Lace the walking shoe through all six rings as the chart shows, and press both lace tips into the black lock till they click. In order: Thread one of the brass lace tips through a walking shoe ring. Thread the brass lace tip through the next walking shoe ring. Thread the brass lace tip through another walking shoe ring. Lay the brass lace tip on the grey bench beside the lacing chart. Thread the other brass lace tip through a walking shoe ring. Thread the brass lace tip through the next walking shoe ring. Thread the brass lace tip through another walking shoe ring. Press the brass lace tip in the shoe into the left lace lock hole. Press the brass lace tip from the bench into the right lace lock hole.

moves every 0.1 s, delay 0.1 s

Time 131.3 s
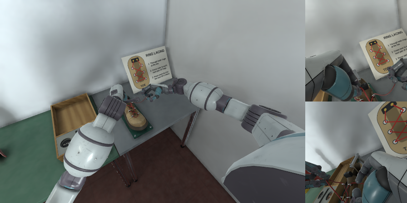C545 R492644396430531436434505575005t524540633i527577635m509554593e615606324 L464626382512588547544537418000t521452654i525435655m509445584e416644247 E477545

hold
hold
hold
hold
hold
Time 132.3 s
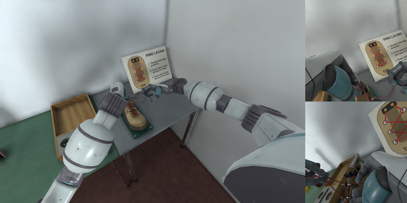C545 R492644396430531436434505575005t524540633i527577635m509554593e616606324 L465624383512588547544537418000t521452654i525435655m509445584e415643249 E477545

L510493506e503496511
L509494506500499500500e497492512
L509495506e494491513
L508495506e495491512
L508497506e499494510
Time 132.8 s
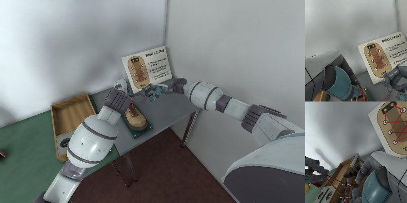C545 R492644396430531436434505575005t524540633i527577635m509554593e616606324 L469621385512587547545537419000t521452654i525435655m509445584e415640255 E477545

L508496507e503496509
L508499508500500499500
L508499508
L508498507
L507498506
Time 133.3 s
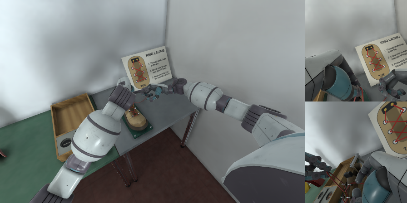C545 R492644396430531436434505575005t524540633i527577635m509554593e616606324 L474620389513588547545537419000t521452654i525435655m509445584e417638259 E477545

L505499504
hold
hold
L500499500
hold
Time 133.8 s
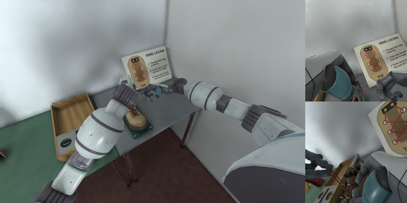C545 R492644396430531436434505575005t524540633i527577635m509554593e616606324 L476620391513587547545537419000t521452654i525435655m509445584e419638261 E477545

hold
hold
hold
hold
hold
